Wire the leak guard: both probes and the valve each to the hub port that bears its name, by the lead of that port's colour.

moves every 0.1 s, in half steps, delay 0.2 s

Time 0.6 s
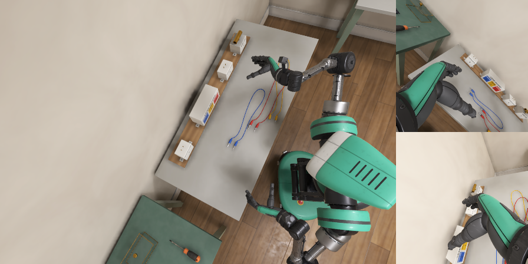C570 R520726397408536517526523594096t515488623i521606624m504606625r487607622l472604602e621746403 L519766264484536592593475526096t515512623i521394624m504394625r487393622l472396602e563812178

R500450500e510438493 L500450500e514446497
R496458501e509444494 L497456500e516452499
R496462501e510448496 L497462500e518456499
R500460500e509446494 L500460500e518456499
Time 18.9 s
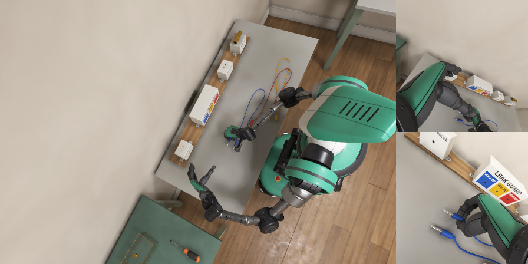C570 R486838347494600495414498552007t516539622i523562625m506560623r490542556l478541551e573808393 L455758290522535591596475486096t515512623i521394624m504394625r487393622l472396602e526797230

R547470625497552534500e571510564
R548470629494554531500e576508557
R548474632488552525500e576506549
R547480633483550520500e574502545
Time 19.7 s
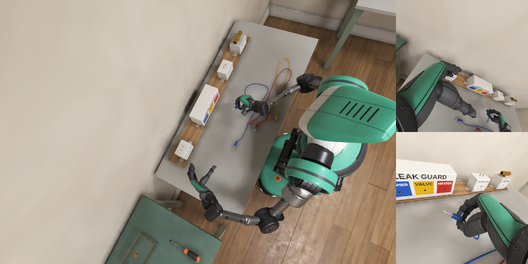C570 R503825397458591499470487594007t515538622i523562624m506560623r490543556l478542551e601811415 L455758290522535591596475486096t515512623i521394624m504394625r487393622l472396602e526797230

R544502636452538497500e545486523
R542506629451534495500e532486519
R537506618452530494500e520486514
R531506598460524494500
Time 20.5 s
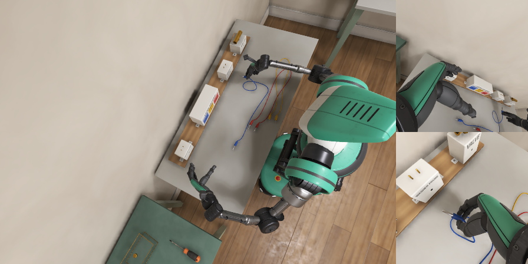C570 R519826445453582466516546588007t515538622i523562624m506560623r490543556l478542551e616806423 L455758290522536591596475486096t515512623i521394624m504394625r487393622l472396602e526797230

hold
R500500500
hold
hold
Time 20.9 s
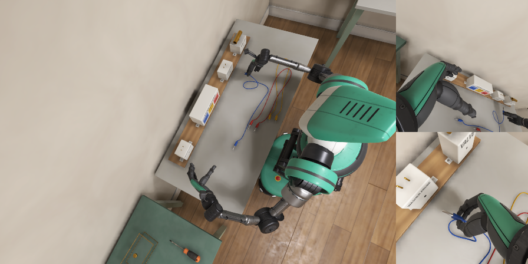C570 R520826449452580464520550584007t515538622i523562624m506560623r490543556l478542551e616806424 L455758290522536591596475486096t515512623i521394624m504394625r487393622l472396602e526797230

hold
R500500500
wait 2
R496502501499502496500
R489504503499504493500
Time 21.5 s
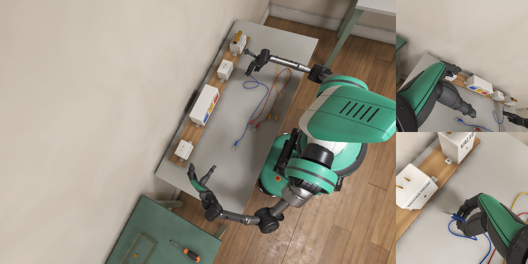C570 R520827449453580464520550584007t515538622i523562624m506560623r490543556l478542551e616806424 L455758290522536591596475486096t515512623i521394624m504394625r487393622l472396602e526797230

R479506504497508486500
R472508505496512479500
R459512509496516470500
R450514512496516467500
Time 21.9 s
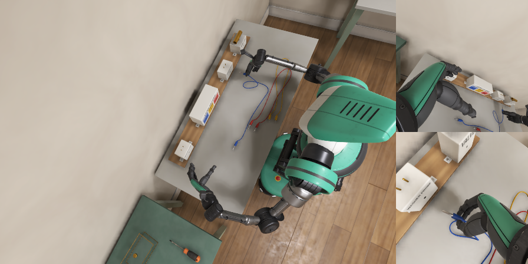C570 R517828450457583464527550582007t515538622i523562624m506560623r490543556l478542551e611805424 L455758290522536591596475486096t515512623i521394624m504394625r487393622l472396602e526797230

R446514514497514472500
R449512516499512479500
R463508514499508487500
R479504510
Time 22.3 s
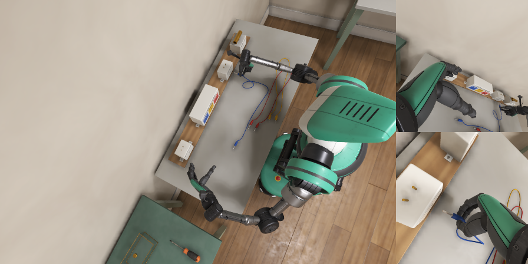C570 R508831453472589465545545577007t515538622i523562624m506560623r490543556l478542551e591798423 L455758290522536591596475486096t515512623i521394624m504394625r487393622l472396602e526797230

R491502506501500499500
hold
hold
hold
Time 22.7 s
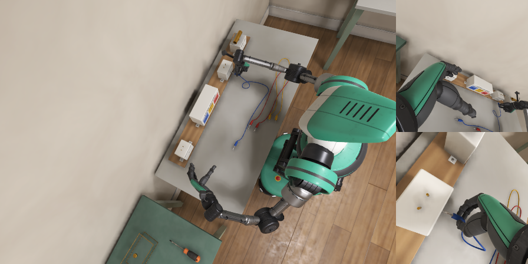C570 R503832454475590465549543576007t515538622i523562624m506560623r490543556l478542551e582793421 L455758290522536591596475486096t515512623i521394624m504394625r487393622l472396602e526797230

R500498500
R497498500500502500500
R494496503
R494498503
R494498503
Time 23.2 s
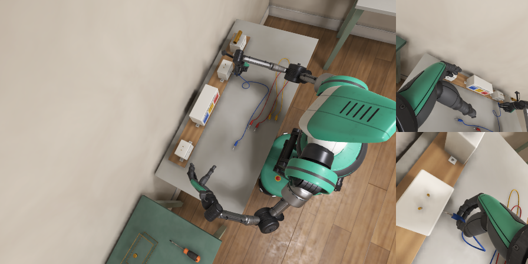C570 R503832455474590465550543575007t515538622i523562624m506560623r490543556l478542551e581793421 L455758290522536591596475486096t515512623i521394624m504394625r487393622l472396602e526797230

R494500503
R493500504
R491500506
R490498504
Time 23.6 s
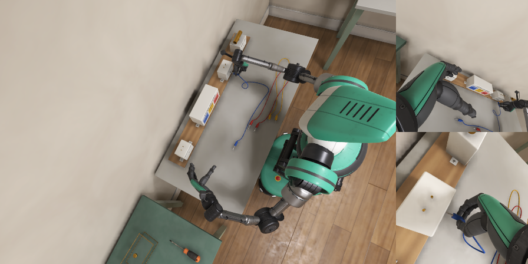C570 R502832455474590465550543575007t515538622i523562624m506560623r490543556l478542551e580792421 L455758290522536591596475486096t515512623i521394624m504394625r487393622l472396602e526797230

R490498504
R490500504
R489498506
R490498504t502510497r500501500
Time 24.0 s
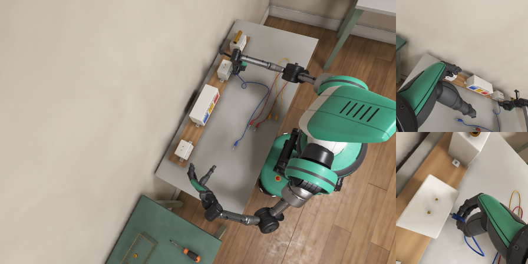C570 R500832456475590465550543575007t515538622i523562624m506560623r490543556l478542551e577790420 L455758290522536591596475486096t515512623i521394624m504394625r487393622l472396602e526797230

R500500500500500500500
hold
hold
hold
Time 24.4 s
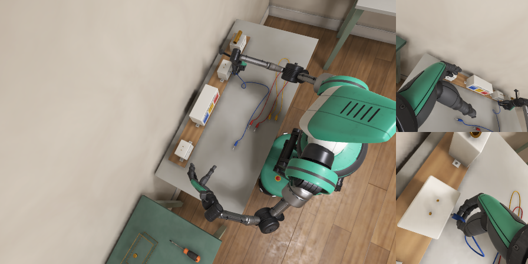C570 R499832456475590465550543575007t515539622i523562624m505560623r490543556l478542551e577789420 L455758290522536591596475486096t515512623i521394624m504394625r487393622l472396602e526797230

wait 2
R493500501501500501500
R490498504t503519492i499489497m500491497
R487498504t505525488i498486495m500488495
R483498503t505525488i498485495m500487494
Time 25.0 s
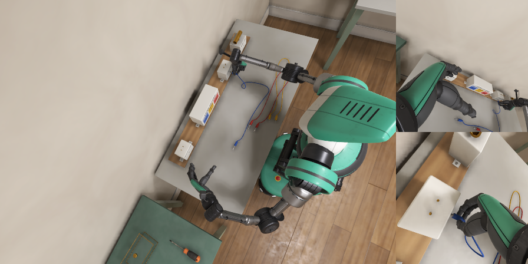C570 R499832457475590466550543575007t514539622i523562624m505560624r490543556l478542551e576789420 L455758290522536591596475486096t515512623i521394624m504394625r487393622l472396602e526797230

R482500501t505526487i498484494m500487494
R482498501t505525488
R479498504m500486494
R476498504
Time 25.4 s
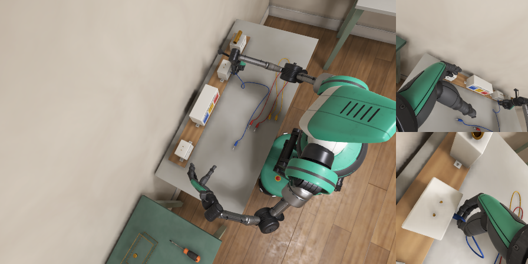C570 R498832457475590466551543575006t514540622i523562625m506560624r490543556l478542551e574788419 L456758290522536591596475486096t515512623i521394624m504394625r487393622l472396602e526797230

R474498505
R472498505
R469498508
R473500507
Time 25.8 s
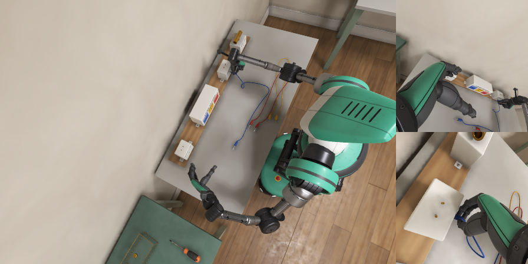C570 R497832458475591466551542575005t513540622i523561625m506560624r490543556l478542551e571785418 L456757290522536591596475486096t515512623i521394624m504394625r487393622l472396602e526797230

R477500503
hold
hold
hold
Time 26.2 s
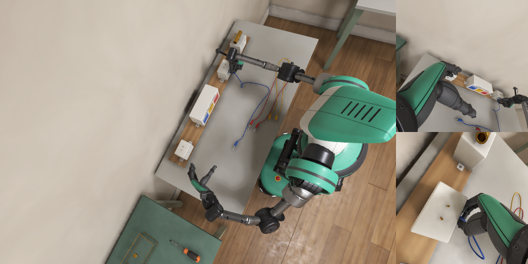C570 R495832459475591465551542575005t513541622i523562625m506561624r490543556l478542551e569783418 L456757290522536591596475486096t515512623i521394624m504394625r487393622l472396602e526797230

R483500500t505522490i498485495m500487494
R492500497t504518492i498488496m500489495
R500500494t504515494i498489496m500491496
R504500490t503512495i499490497m500492497
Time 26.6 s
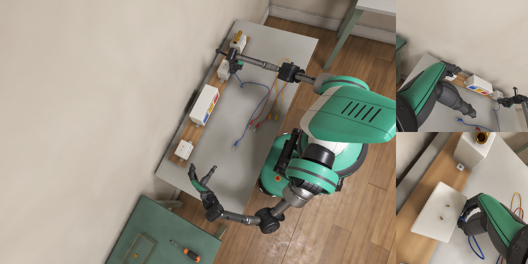C570 R495832459475591466551542575006t514541622i524562625m506561624r490543556l478542551e570784418 L456758290522536591596475486096t515512623i521394624m504394625r487393622l472396602e526797230

R506500489t502512496
R506500489t502511496i499490497
Rt501510496i498490497
Rt501510496m500493497
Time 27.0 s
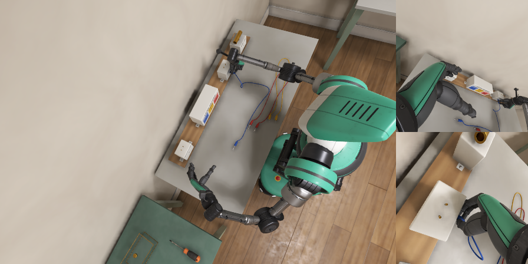C570 R496831458474590466550542576006t516540622i525563626m506561625r490543556l478542551e573787419 L455758291522536591596475486096t515512623i521394624m504394625r487393622l472396602e526797230

R501500493t500509497i498491498
Ri498491497m499493498
Rt500509497
Ri498491497
hold
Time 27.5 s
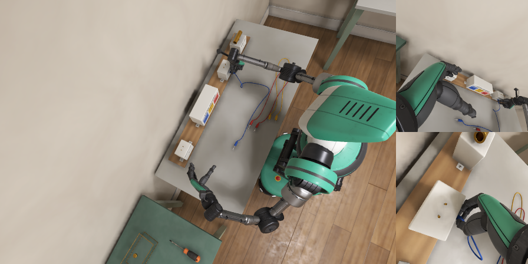C570 R496831458474590466550543576007t517540623i524563626m506560625r490543556l478542551e573787419 L455758291522536591596475486096t515512623i521394624m504394625r487393622l472396602e526797230

Rt500509497
R501502493t499504498i499494498m500496498r500499502l500499501
Rt499497500i499498499m500500499r500499503l501499503
R501500493t498489502i499503500m500505501r500498508l501497506
R503498494t498488502m500505501r500498507l501498507
Ri500503500m500505501
Rt500496501m500502500r500499503
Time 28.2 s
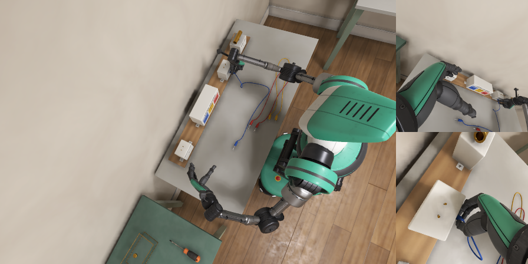C570 R496831458474590466550543575016t515534624i524565626m506563625r490541562l479539555e573787419 L455758291522536591596475486096t515512623i521394624m504394625r487393622l472396602e526797230

Rt500499500l500500501
Ri500499500r500500501
hold
hold
R503498500
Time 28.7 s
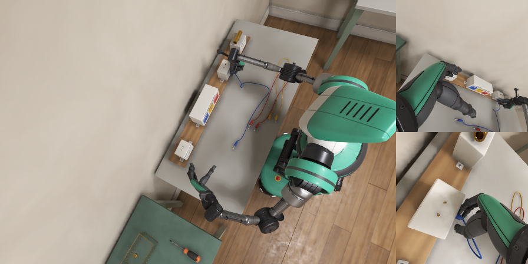C570 R496831457474590466550543575024t515527625i524567626m506566626r490540566l478539559e573787419 L455758290522536591596475486096t515512623i521394624m504394625r487393622l472396602e526797230

hold
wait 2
R504490501
R508482503
R518468499506496503500
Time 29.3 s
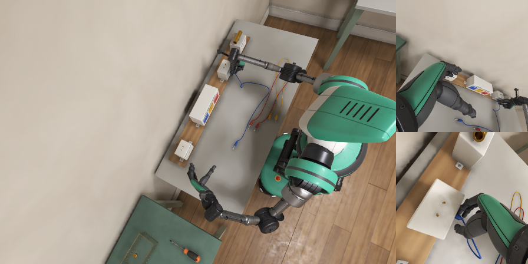C570 R497831458474590466550543575024t515527625i524566626m506566626r490540566l478539559e574787419 L455758290522536591596475486096t515512623i521394624m504394625r487393622l472396602e526797230

R526460489511492506500
R527468465524486513500
R523482441537478517500
R522492422545474520500
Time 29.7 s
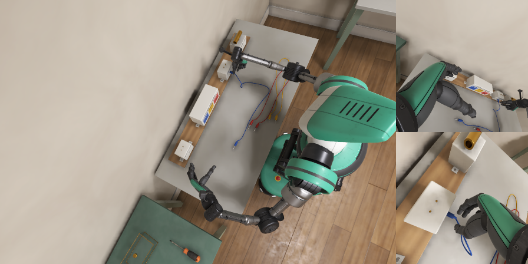C570 R501824455471592473544537582024t515527625i524566626m506566626r490540566l478539559e582793422 L455758290522536591596475486096t515512623i521394624m504394625r487393622l472396602e526797230

R522494414548470523500
R524496410549468525500
R524496407551466523500e578522508
R524500401548462520500i500501500e568510509
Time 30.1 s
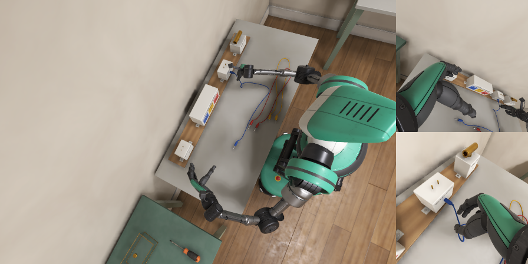C570 R505822442461592496525515596024t515527625i524566626m506566626r490540566l478539559e596802422 L455758290522536591596475486096t515512623i521394624m504394625r487393622l472396602e526797230

R527504393542454515500
R528506386535448502500
R530510382527444490500
R527514384520444480500e513494507
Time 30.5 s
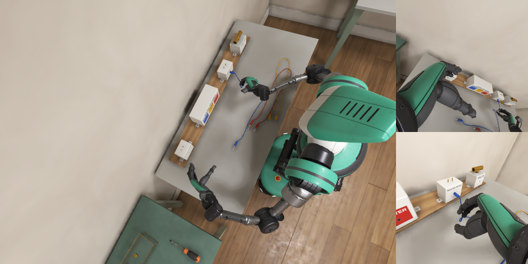C570 R511822418449585513490480597024t515527625i524567626m506566626r490540566l478539559e613805424 L455758290522536591596475486096t515512623i521394624m504394625r487393622l472396602e526797230

R524516390513444473500
R519518397507446465500
R518520404502448459500
R515518412499454459500
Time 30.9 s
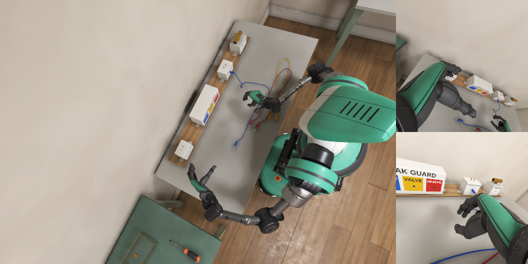C570 R516826397459591506454474585024t515527625i524567626m506566626r490540566l478539559e614805425 L455758290522536591596475486096t515512623i521394624m504394625r487393622l472396602e526797230

R512516424499460462500e456502490
R509512438499466467500
R509510452499474476500
R507508468499484484500
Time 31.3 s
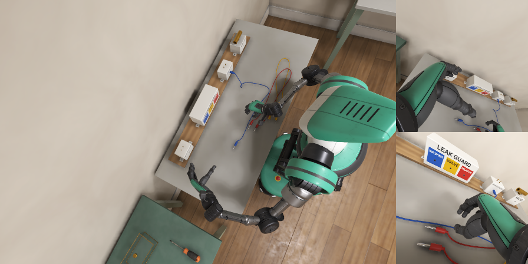C570 R520830378488599497423493563024t515527625i524567626m506566626r490540566l478539559e604806422 L455758290522536591596475486096t515512623i521394624m504394625r487393622l472396602e526797230

R503504480499490490500
R502502490
hold
hold
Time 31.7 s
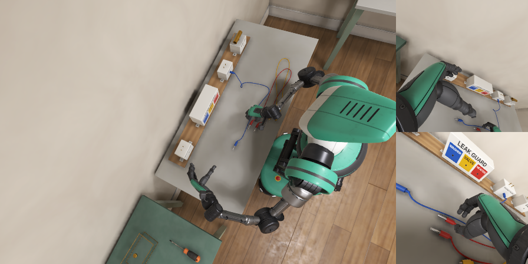C570 R522831372497600496417500556024t515527625i524567626m506566626r490540566l478539559e601807420 L455758290522536591596475486096t515512623i521394624m504394625r487393622l472396602e526797230

hold
R499506501
R499514501500498500500
R500528503
R499538504500496500500
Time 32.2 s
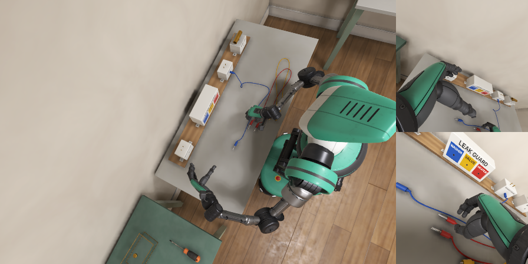C570 R521833372497600495417500556024t515527625i524567626m506566626r490540566l478539559e602807420 L455758290522536591596475486096t515512623i521394624m504394625r487393622l472396602e526797230

R499544504500496500500
R499542504500496500500
R500532503
R499520501t500502500i500497500m500498500
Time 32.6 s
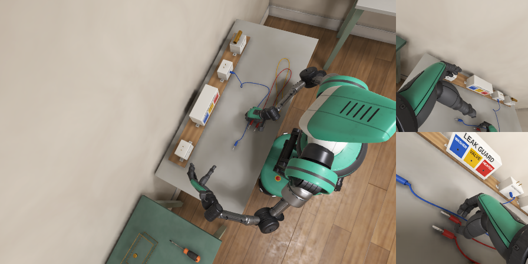C570 R521842373497600495416500554024t515527625i524567626m506566626r490540566l478539559e605808420 L455758290522536591596475486096t515512623i521394624m504394625r487393622l472396602e526797230

R501514501t501505499i500497499m500498499
Rt500502500i500498500m500500501
R503512500t500501500m500501501
Rt500505499i499497500m500499501r500500499l501500499
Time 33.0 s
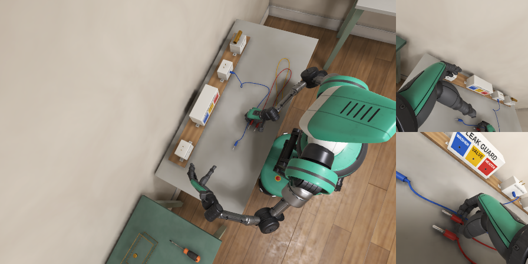C570 R520843374496600496415499553019t515530624i524565625m506564624r490540566l478539559e606808420 L456758290522536591596475486096t515512623i521394624m504394625r487393622l472396602e526797230

Rt500502500i500497500m500498501r500500501l501500500
Rt500505499m500500501r500500499
Rt500499501i500498500r500500501
Rt500502500
